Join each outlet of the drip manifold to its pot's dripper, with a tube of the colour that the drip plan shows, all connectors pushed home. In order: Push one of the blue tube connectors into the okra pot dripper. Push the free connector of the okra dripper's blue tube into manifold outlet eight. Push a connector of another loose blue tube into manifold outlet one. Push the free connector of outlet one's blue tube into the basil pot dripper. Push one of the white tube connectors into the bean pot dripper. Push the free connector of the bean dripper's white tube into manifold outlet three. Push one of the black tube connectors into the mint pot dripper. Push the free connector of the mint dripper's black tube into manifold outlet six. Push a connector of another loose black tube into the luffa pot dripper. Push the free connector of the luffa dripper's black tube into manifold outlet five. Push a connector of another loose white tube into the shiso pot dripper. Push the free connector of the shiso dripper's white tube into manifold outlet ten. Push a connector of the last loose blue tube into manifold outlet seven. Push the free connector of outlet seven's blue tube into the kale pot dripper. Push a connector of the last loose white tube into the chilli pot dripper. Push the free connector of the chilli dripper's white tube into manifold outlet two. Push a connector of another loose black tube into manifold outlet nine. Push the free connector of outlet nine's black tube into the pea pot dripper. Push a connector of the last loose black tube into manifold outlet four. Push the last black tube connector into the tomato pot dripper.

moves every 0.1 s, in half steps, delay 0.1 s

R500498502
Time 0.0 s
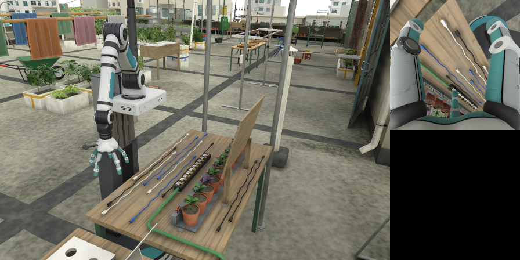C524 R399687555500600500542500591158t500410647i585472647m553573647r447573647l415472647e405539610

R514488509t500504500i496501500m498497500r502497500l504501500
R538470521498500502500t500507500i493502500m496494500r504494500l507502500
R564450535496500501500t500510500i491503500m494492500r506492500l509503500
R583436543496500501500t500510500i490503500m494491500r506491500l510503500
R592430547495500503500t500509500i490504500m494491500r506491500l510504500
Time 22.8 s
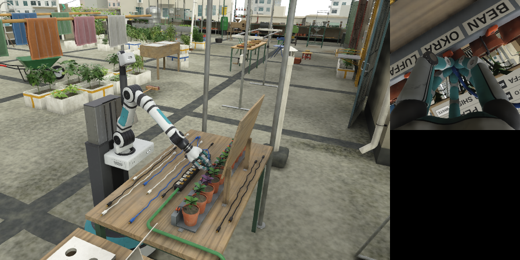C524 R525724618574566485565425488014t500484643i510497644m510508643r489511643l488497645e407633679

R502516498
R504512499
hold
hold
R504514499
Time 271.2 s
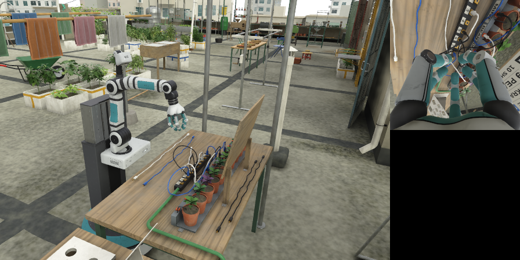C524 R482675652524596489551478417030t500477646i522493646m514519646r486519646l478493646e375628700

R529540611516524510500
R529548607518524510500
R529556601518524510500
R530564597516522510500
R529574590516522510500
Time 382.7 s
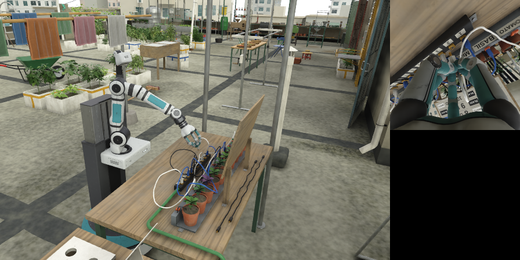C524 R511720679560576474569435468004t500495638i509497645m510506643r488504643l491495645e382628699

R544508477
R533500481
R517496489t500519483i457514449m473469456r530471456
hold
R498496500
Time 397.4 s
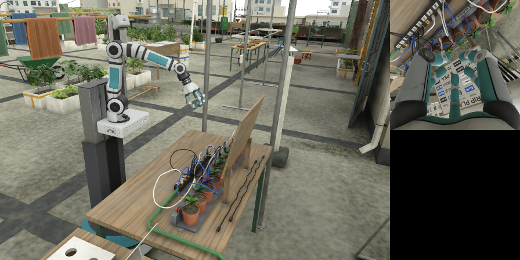C524 R509648679547586479578449463038t500473647i526492647m516522646r484522646l475491646e381569699

R496468499e504458499
R498476498e504466499
R498484498e502482500
hold
hold
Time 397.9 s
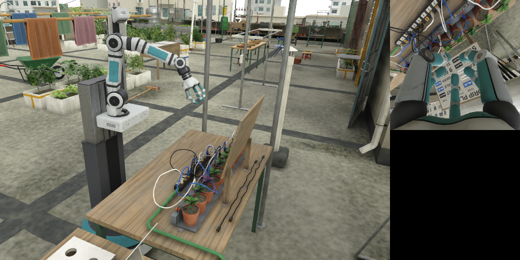C524 R509641679547586479578449463038t500473647i526492647m516522646r484522646l475491646e381559699

hold
hold
R492496510506512501500t500501500i498501499
R491496523511526505500t500503500i497501499m498497500r502497500l503501500
R511514525515538505500t500508497i488504495m494491496r507491496l510504496
R536536520517546506500t500501500i499500500m500499500r501499500l500501500
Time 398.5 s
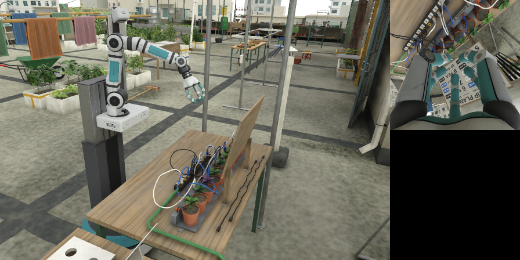C524 R509642683541588478571454447032t500476646i522493646m514519646r486519646l477492646e385560700

R550548513517548508500t500502499i498501499m499499499r501498499l502501499
R554548508519548508500t500510496i488504494m492490494r508489494l512504494
R550548505519548506500t500499500i502499501m501501501r499501501l499499501
R549548503519550506500t500502499i497501499m498497499r502497499l503501499
R547548500519550506500t500493503i508497504m504506504r495507504l493497504
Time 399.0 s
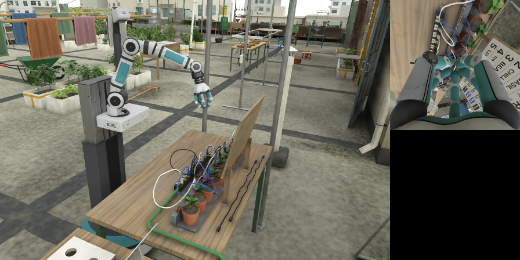C524 R521654686525594478545468416019t500481644i515495643m510514643r490513644l484495643e405564700

R547550500519548506500
R546552498519548506500
R544552495517548506500
R542554495518548504500
R540556495520548504500
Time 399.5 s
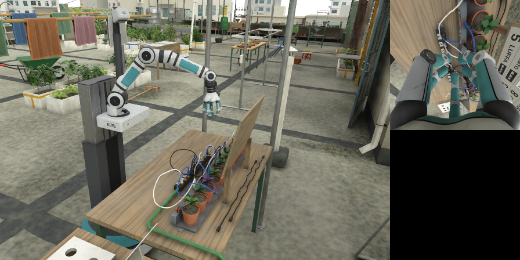C524 R534669686510599486503486401030t500476646i521493646m513518646r486518646l478493646e428576698

R539556490519550506500
R536556487517548506500
R527548490515540505500
R518536492512530503500
R508518493506518499500
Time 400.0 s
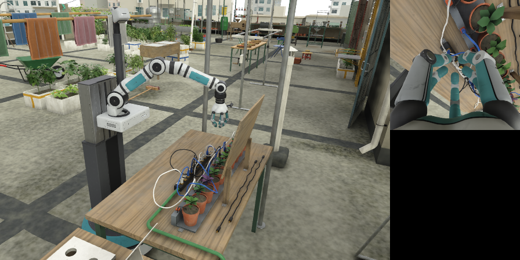C524 R545685684501600501460501408030t500476646i522493646m513518646r486519647l478493646e446594693

R500504498
R496498499500500500500
hold
hold
hold
hold
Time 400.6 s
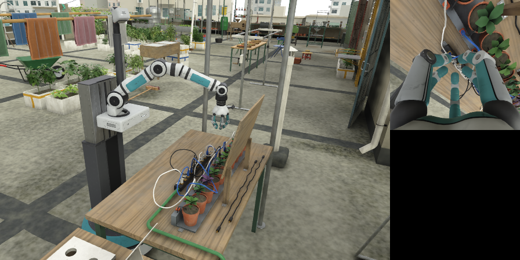C524 R545686684501600502457502410030t500476646i522493646m513518646r486519647l478493646e447595693

R496496501
R496494501
hold
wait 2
B502501500
B507504500
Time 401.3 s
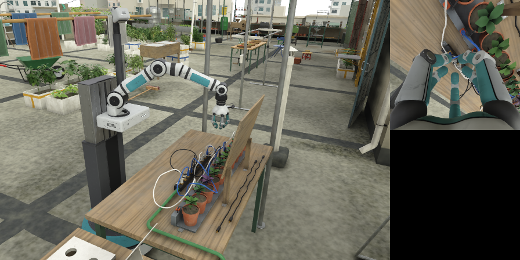C524 R545685684501600502457502410030t500476646i522493646m513518646r486519647l478493646e447594693

B515509500
B523514500
B531519500
B537522501
B541525501
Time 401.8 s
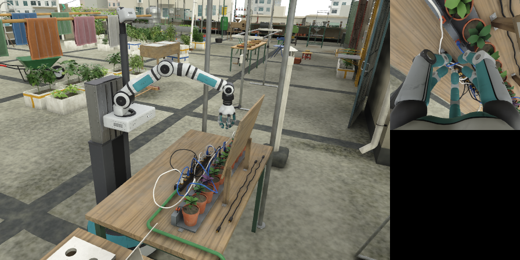C524 R558685686501600502457502410030t500476646i522493646m513518646r486519647l478493646e458595694

B544527500
B547528500
B549529500
B548529500
B546528500
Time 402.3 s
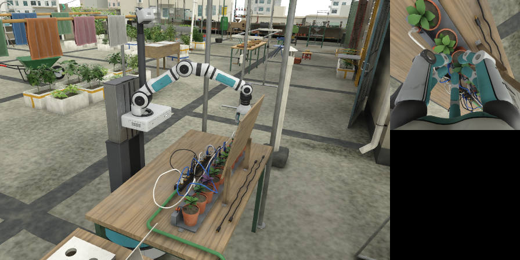C524 R587686689501600502458502409030t500476646i522493646m513518646r486519647l478493646e486594697

B543526500
R494496499 B539523500
B533520500
B526516501
B519511500
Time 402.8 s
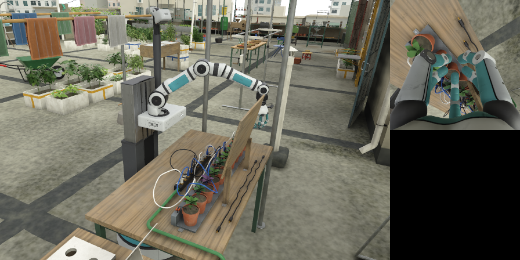C524 R612686692500600502458502409030t500476646i522493646m513518646r486519647l478493646e512594700

B511507500
hold
hold
hold
hold
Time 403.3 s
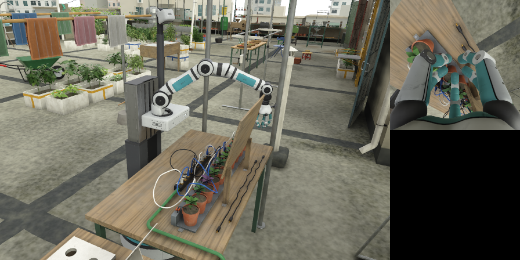C524 R616685693501600502458502409030t500476646i522493646m513518646r486519647l478493646e518594701

hold
hold
hold
hold
R514516491
R531540480
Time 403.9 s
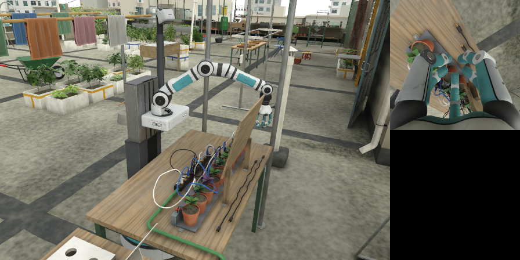C524 R617686693501600502458502409030t500476646i522493646m513518646r486519647l478493646e519596701

R536570477
R529590480
R518602485
R508604490500498498500
R501604494
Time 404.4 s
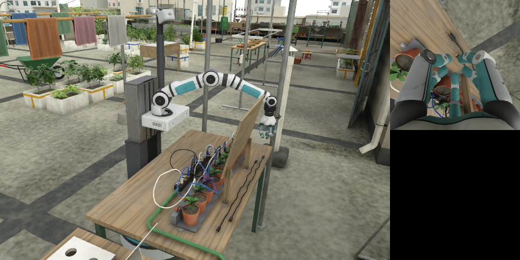C524 R625706688500600502458501409030t500476646i522493646m513518646r486519647l478493646e528611698

R494602499
R492588500
R491566502
R494534501
hold
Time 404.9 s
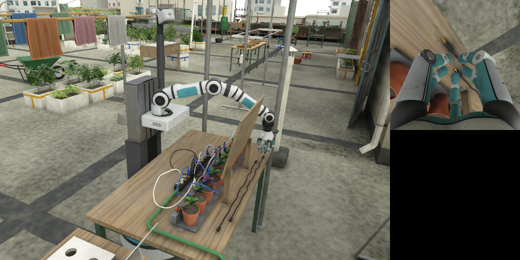C524 R624732688500600502458502409030t500476646i522493646m513518646r486519647l478493646e533624697

R496498499
hold
R498500502
R501506506507500495500
R503516513514500493500
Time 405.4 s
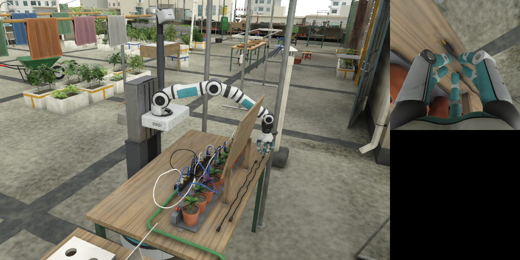C524 R624733688501600502458502409030t500476646i522493646m513518646r486519647l478493646e533624697

R505520515518502492500
R504520517518502492500
R503520513
R501520506
R499520504
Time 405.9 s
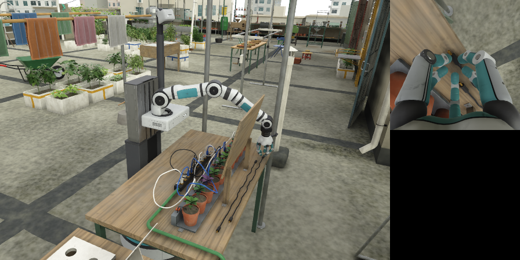C524 R626738692507599515458516411030t500476647i522493646m513518646r486519647l478493646e533626696

R500520502
R498520502
R498518500
R498508500500500498500
hold
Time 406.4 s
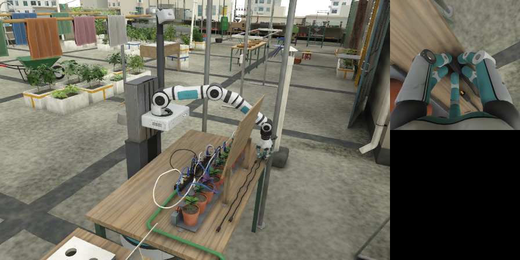C524 R626744693507599515458516411030t500476647i522493646m513518646r486518646l478493646e534631696

hold
Rt500501500m501501501
Rr500502501
Rm502501501
R496504499
hold
R496506499i497501500m499497500r502498500l503501500
Ri496502500m498496500r503497500l504502500
hold
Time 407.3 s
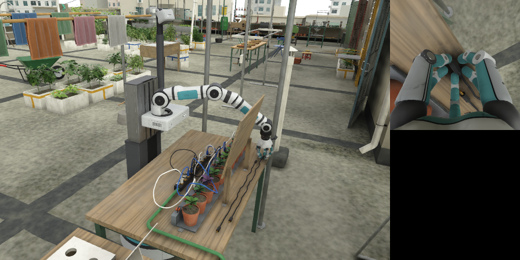C524 R627744693507599515458516411029t500476647i521493646m512517646r487517646l479493646e534631696

Ri496502500m499499500r499501500l504502500
Ri496501500m501501500l504501500
Ri496501500l504501500
Ri495501500l505501500
Ri495501500r499502501l505501500
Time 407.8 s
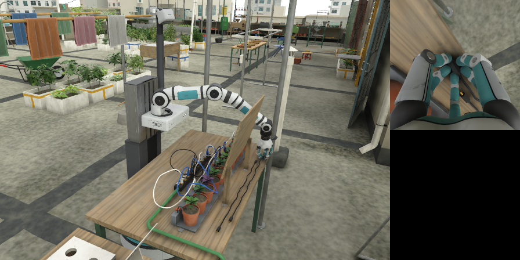C524 R627744693507599515458516411027t500476647i516495646m511516646r487517645l484495647e534631696

Ri495501500m501501501l499500500
Rt500503499i498501498m499499500r501500500l503501498
Ri497501497m499498499r501498499l505501497
hold
R497502505507500497500
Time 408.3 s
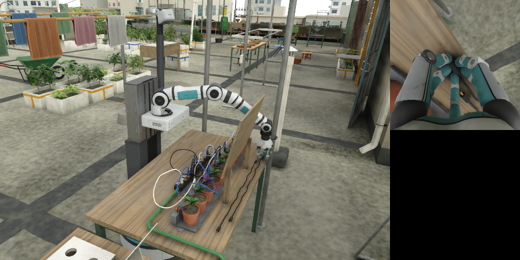C524 R627744693508599515458517411027t500477647i513496646m511516646r487517645l485496647e534631696

R503496515518500494500t500503499r501499500
R505494522525500489500
R507494522525500487500m498499500
R504496517519500490500
hold
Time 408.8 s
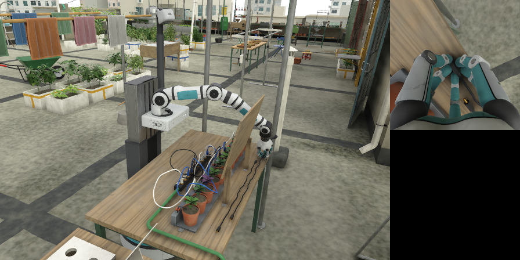C524 R628744698514595530460533414026t500478646i514496646m512516646r488517645l486496646e534631693

Rl504501498
R498498500
hold
Rt500512494i483505490m490486490r510486491l518506489
Rt500525484i467510473m480472474r520472475l534511472
Rt500535472i456513452m473463454r527463455l544514450
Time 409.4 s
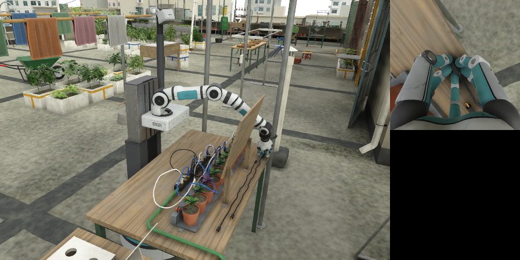C524 R629744699516593533460536416021t500481645i512497645m510513645r488515645l488496646e534631693

Rt500527477i458514450m473467456r527467457l543514449
Rt500522481m473469458r527470460
Rt500520484i458514449r527471461
R497496497t500519485i458514450
R496480499t500519486i458514451
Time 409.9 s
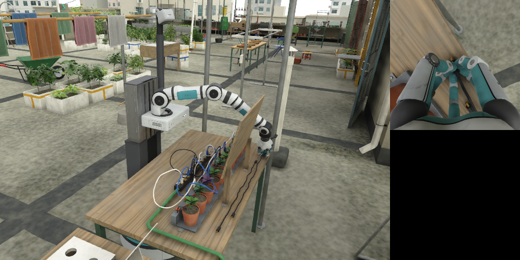C524 R629743699516593533461537416008t500492638i510497644m510509642r489509642l489497644e534630693

R496458499t500518486i458514449l543514449
R496438499
R496448499
R498474500
R498494500t500517487i458514448m472470458r528471461
